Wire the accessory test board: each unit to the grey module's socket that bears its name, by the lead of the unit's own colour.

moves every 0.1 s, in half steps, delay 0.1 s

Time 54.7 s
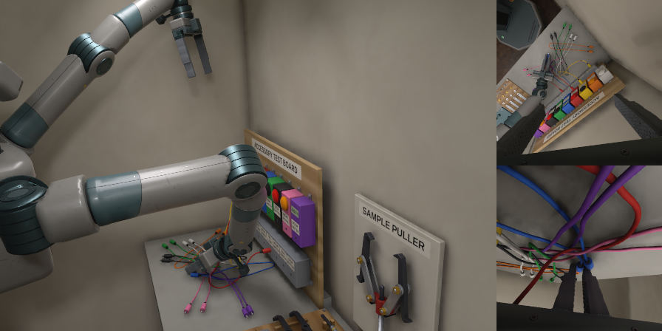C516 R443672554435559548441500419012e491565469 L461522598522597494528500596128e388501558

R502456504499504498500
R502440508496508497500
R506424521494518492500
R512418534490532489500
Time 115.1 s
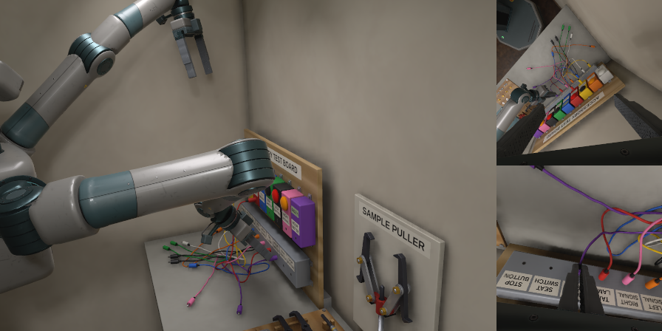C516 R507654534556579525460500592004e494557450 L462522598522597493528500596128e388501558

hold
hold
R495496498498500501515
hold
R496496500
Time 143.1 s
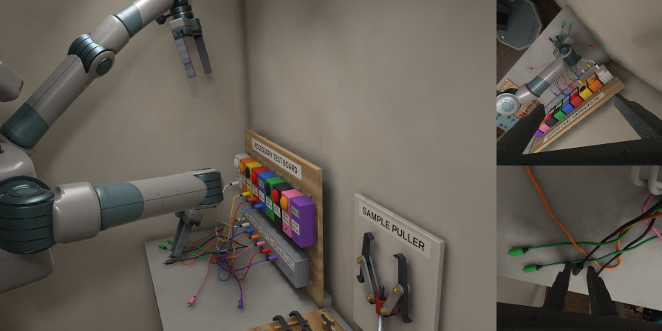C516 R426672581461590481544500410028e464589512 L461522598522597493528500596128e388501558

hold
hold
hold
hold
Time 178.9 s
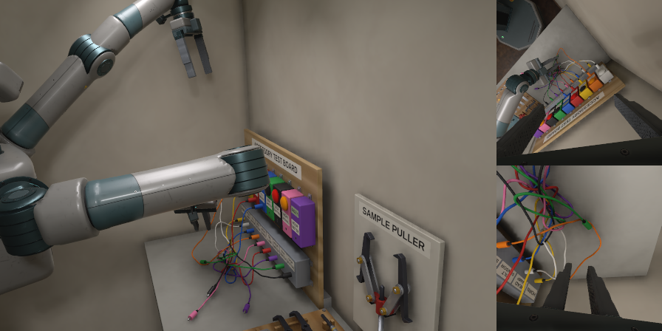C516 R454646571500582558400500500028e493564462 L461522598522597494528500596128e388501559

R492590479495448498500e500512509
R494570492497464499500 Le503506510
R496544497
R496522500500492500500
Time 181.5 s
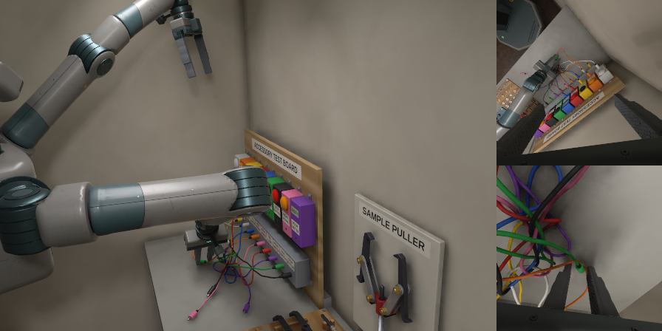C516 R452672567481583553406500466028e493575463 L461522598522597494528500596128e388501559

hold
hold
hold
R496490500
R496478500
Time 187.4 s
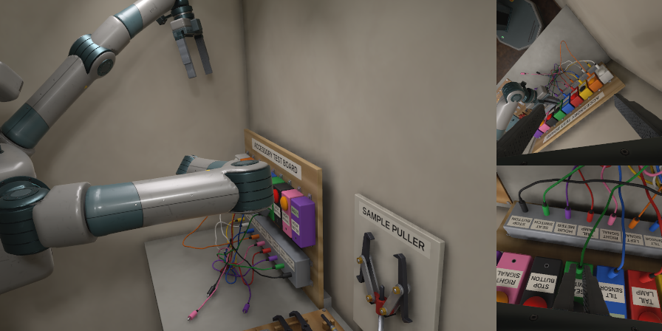C516 R507623546575561524469500595012e495569455 L462522598522597493528500596128e388501559

hold
hold
hold
R495498498500500500510
R495498498500500500507
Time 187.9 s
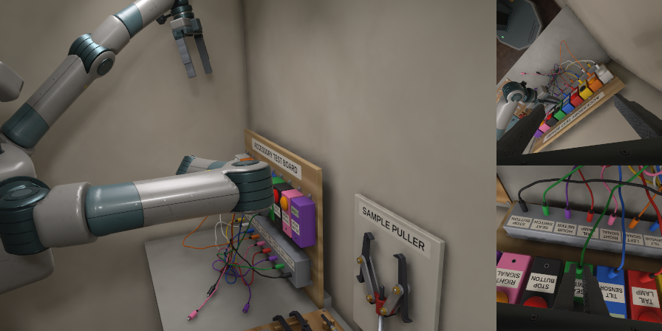C516 R507623546575561525469500595012e495569455 L462522598522597494528500596128e388501558

hold
hold
R493494499
R486484498
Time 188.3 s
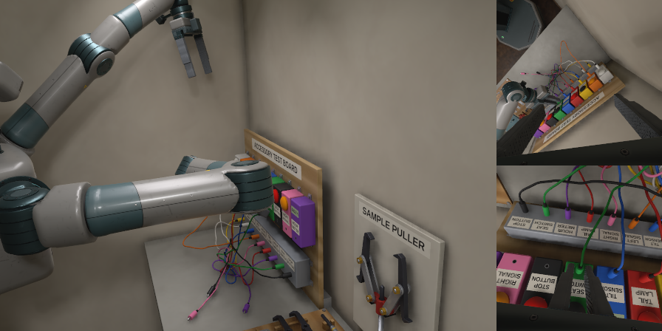C516 R507623545575561525469500595019e495569455 L461522598522597494528500596128e388501558

R472470494e497478508
R457458490501504497500e493454521
R444454486502514495500e481428552
R437460485503528492500e471418581
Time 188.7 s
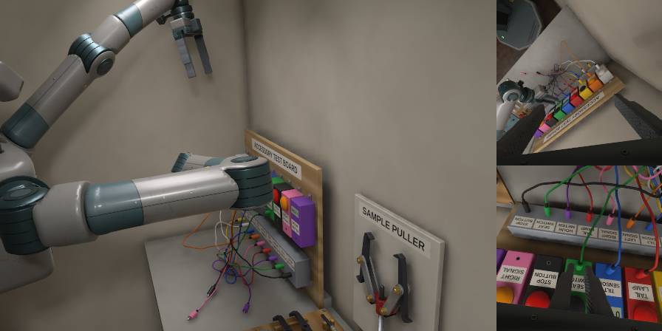C516 R502618544576561524470500595019e494563458 L462522598522597493528500596128e388501558

R442474482500544496500e459420605
R449492478499556503500e455436607
R458506474499564512500e452442597
R462516470500568518500e452442582
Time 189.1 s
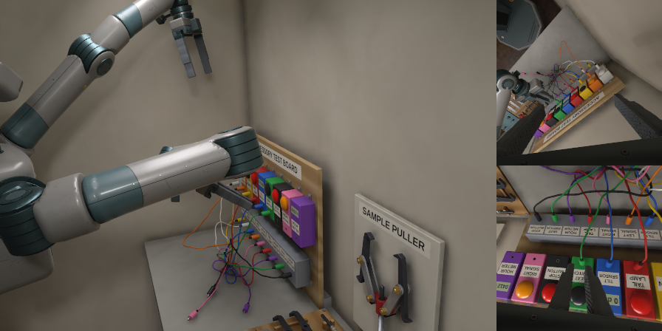C516 R493615541580560505494500600019e487550474 L461522598522597493528500596128e388501558

R464522469502570521500e454438565
R464526469505570524500e455438554
R465528470508568525500e458440541
R466530472512568525500e470460529
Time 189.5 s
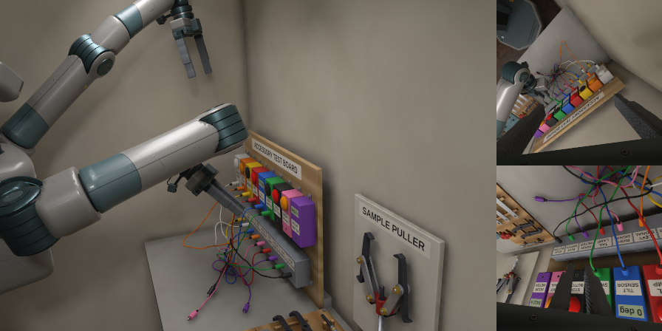C516 R488619536568569476534500594019e479540484 L461522598522597493528500596128e388501558

R467532474514568524500e490492512
R465536475517570521500
R465540475517568521500
R463544476520568517500
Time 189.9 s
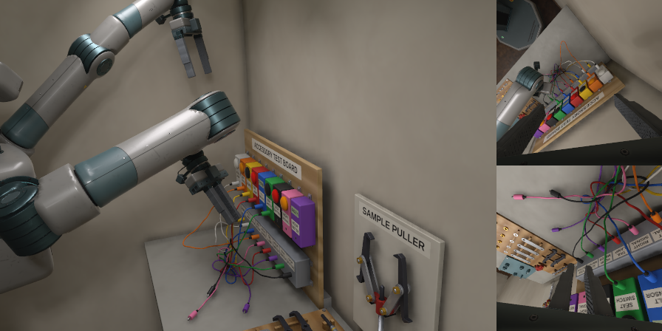C516 R482625532545579459568500574019e479540485 L461522598522597493528500596128e388501559

R462546477521568514500
R460552478520568513500
R460558478521570510500
R458566478520570508500
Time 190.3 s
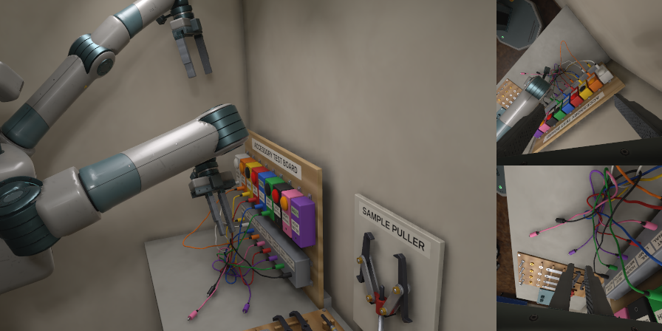C516 R476633528520587455591500541019e484547480 L461522598522597493528500596128e388501558

R459566480521570505500e530544456
R460566482521570503500e528540453
R463560485522570500500e526534449
R467558487521570498500e524530445
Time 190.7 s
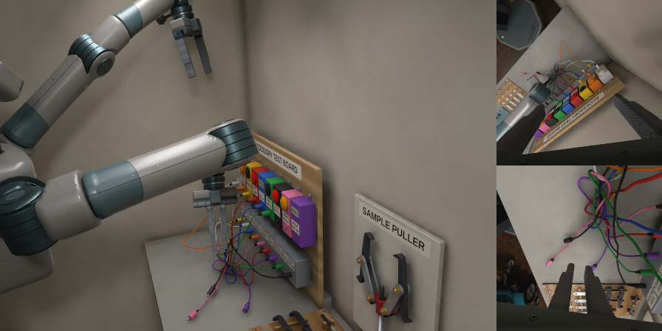C516 R471643525503592460600500507019e487552474 L461522598522597493528500596128e388501558

R470554490521570496500e522530446
R471552492520570495500
R474552493517568494500
R477552494516566492500
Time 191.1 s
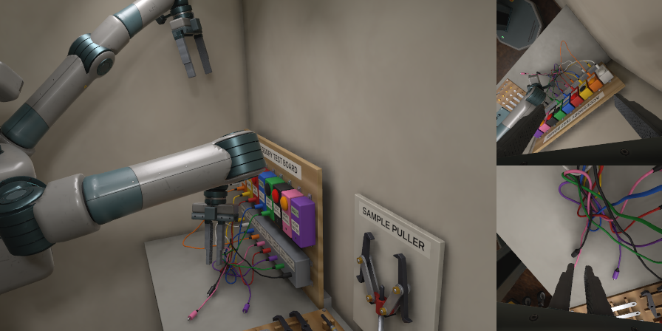C516 R465654523490596475592500462019e492558463 L461522598522597493528500596128e388501558

R479550493513556494500
R483546493509540496500
R487534493505522497500
R492518497
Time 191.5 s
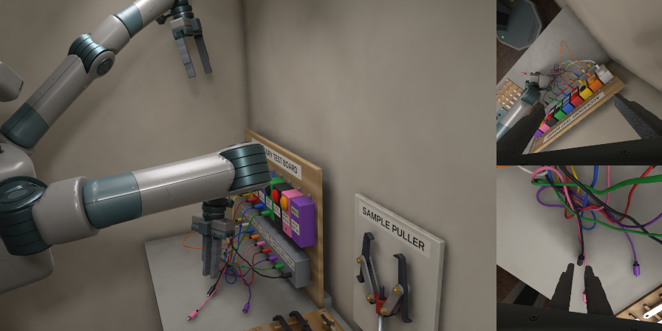C516 R462663522487598485577500436019e494562458 L461522598522597494528500596128e388501558

hold
hold
hold
R499506498497498499500
R501516497496498500500
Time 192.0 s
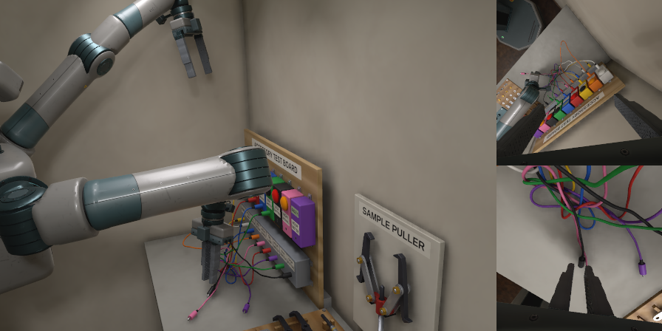C516 R462664522487598486575501434019e494563458 L461522598522597493528500596128e388501558

R504526498496496502500
R502530499
R500530500498498501500
R499526498
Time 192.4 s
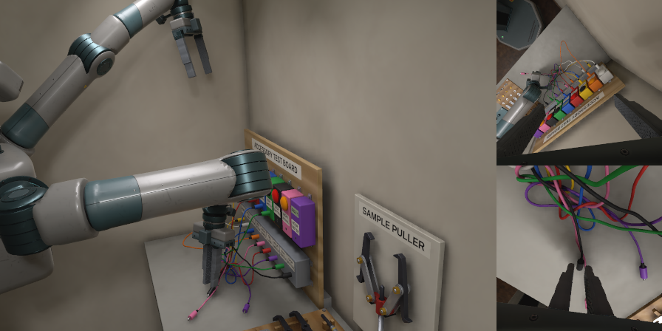C516 R463669522486598484576500435019e494566459 L461522598522597494528500596128e388501558

R497516499
hold
hold
hold
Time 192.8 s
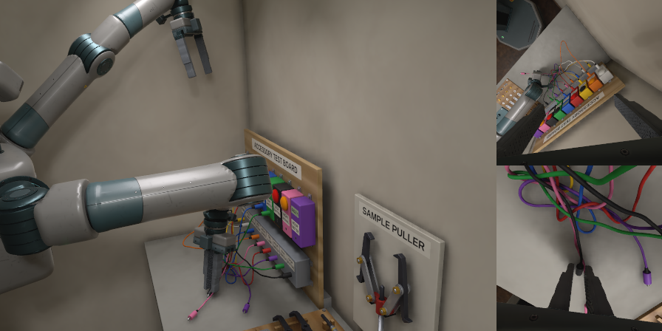C516 R463672522486598483577500436019e494568460 L461522598522597494528500596128e388501558

R497498499500500500480
hold
hold
hold
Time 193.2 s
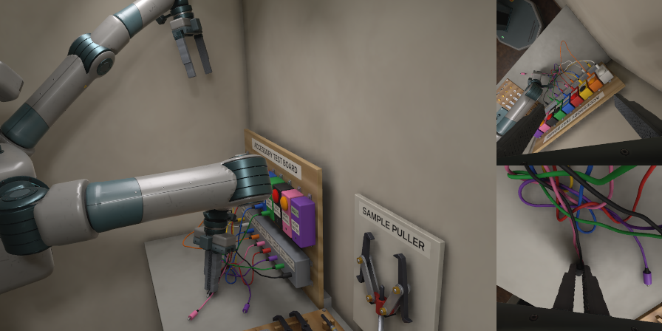C516 R463672522486598483577500436012e494568460 L461522598522597494528500596128e388501558

R498490501
R498476501e498480501
R500456500500498500500e497468499
R506438499500492500500e497462495
R510434497498488501500
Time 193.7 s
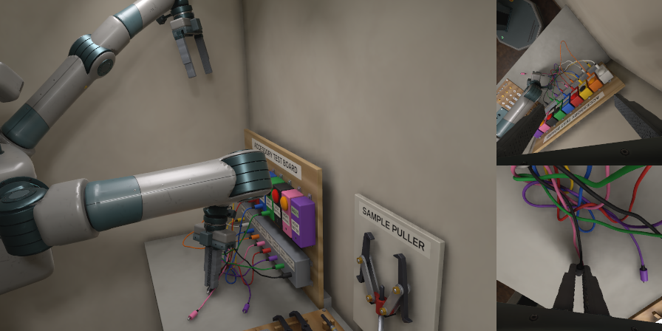C516 R463668522487598484577500436012e494565460 L462522598522597494528500596128e388501559

R514442497498486501500
R510462497496488502500
R506478499
hold
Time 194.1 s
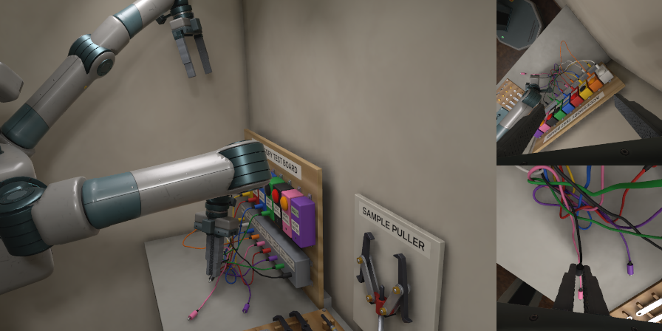C516 R465659521487597482581500442012e493559458 L461522598522597494528500596128e388502559

R498496501
hold
hold
R500496500500494500500
R502492499498484501500
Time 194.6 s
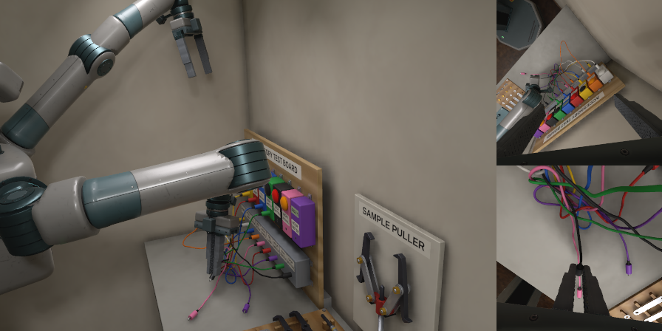C516 R466658521487597481582500443012e493559458 L461522598522597494528500596128e388501559

R506486499496468502500
R512480496492452502500
R516476496490440503500
R518474496488434504500
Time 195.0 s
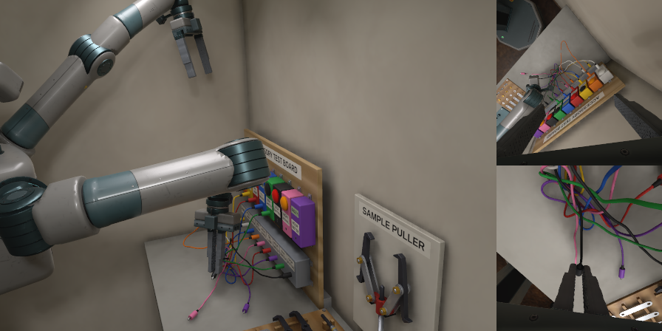C516 R467657521490597476591499460012e493559460 L461522598522597494528500596128e388502559

R519472497487430502500
R521470496487428500500e487484538
R522470496488428499500e487480533
R523470497487428497500e487476531
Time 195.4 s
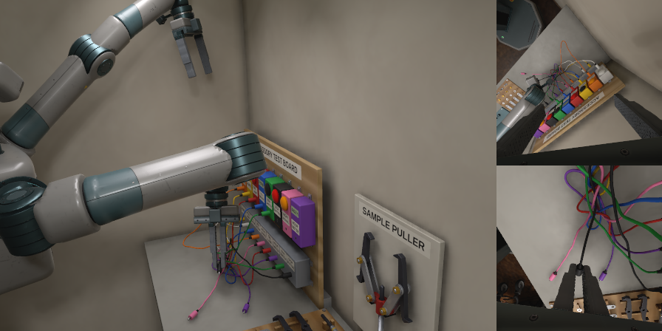C516 R471652520500595468600499499012e491557465 L461522598522597493528500596128e388501559

R523472497487430497500e488480526
R525470501487430496500e487478524
R528470502488430495500e488474517
R528470502488428495500
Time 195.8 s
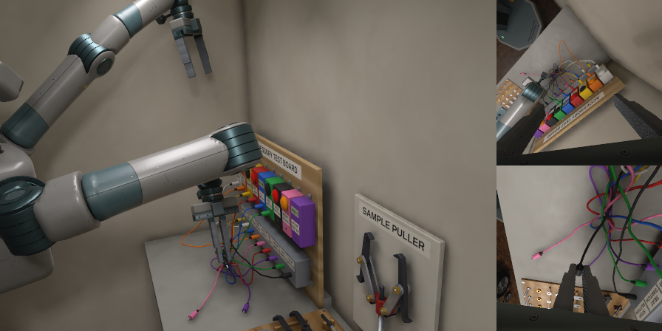C516 R475648520516592465592499539012e489552470 L461522598522597494528500596128e388501558

R529470504490428494500
R528468506489428492500
R530468505491430491500
R530466507493430490500
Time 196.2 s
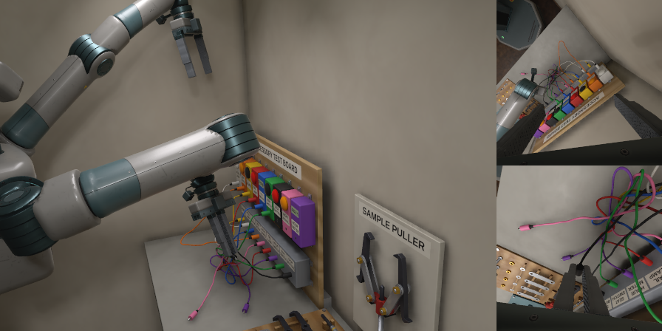C516 R481642521536589471564499577012e487546470 L461522598522597493528500596128e388501559

R533464508493430490500
R534462510494428487500e501468466
R537458511494428487500e501464457
R538454513496428488500e503464443
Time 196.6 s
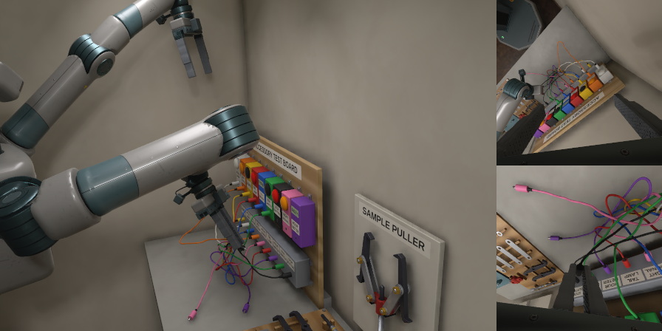C516 R487638523549586484532500595012e487543466 L461522598522597493528500596128e388501559

R543446514498430487500
R545444513499434489500
R532458511500452491500
R516476505
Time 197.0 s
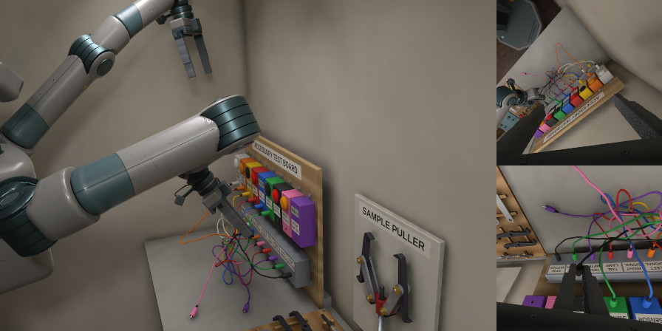C516 R495629525557582506489500599012e488536452 L461522598522597493528500596128e388501559

hold
hold
hold
hold
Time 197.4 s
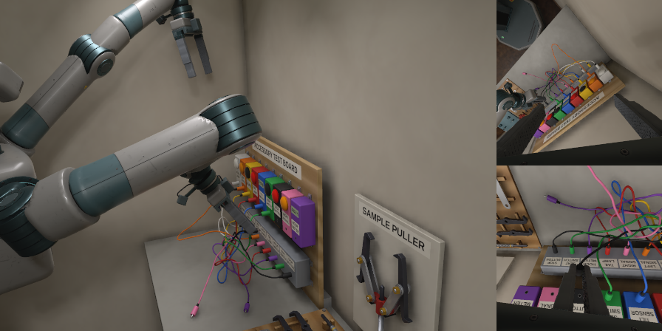C516 R496628526558581509486500599012e488536451 L461522598522597493528500596128e388501559

R496496497
hold
hold
R523478506499482498500
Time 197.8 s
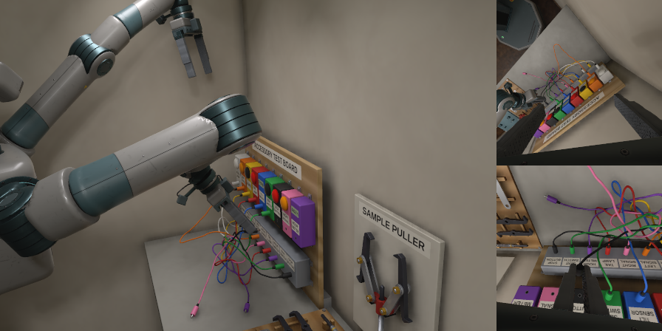C516 R495628526558581509486500599012e488535450 L461522598522597494528500596128e388501559

R545462513499468494500
R556462514499466494500
R546476511500478496500
R529488508501490497500
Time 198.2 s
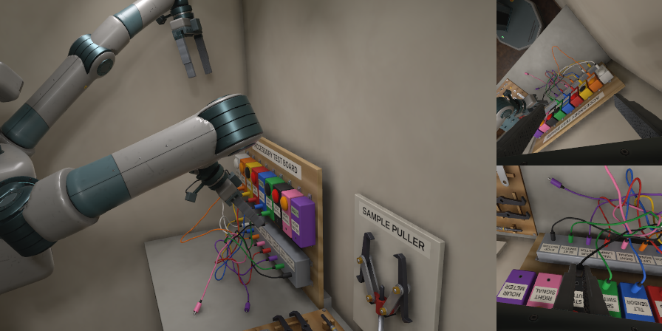C516 R503623528557580517470501595012e489535442 L461522598522597494528500596128e388501559

hold
hold
hold
hold
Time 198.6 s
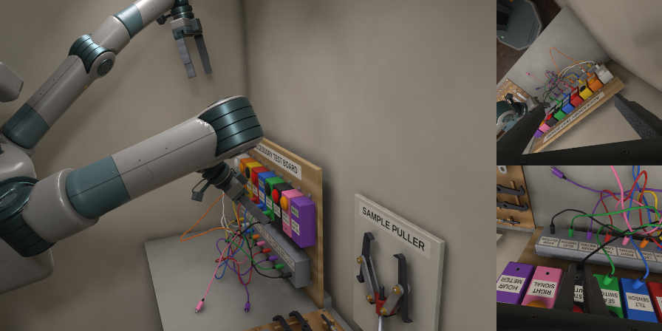C516 R505623529558580519469500595012e489535441 L461522598522597493528500596128e388501559

R496498497
hold
hold
R500500500503498492500
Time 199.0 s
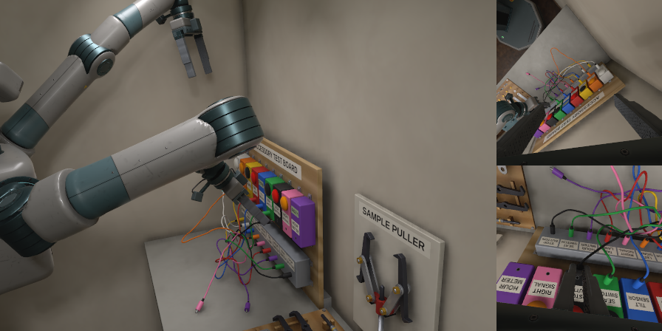C516 R505623528558580519469500595012e489535441 L461522598522597494528500596128e388501559

R503502501505498484500
R504502500
R507500501e502504508
R511498504e501500506
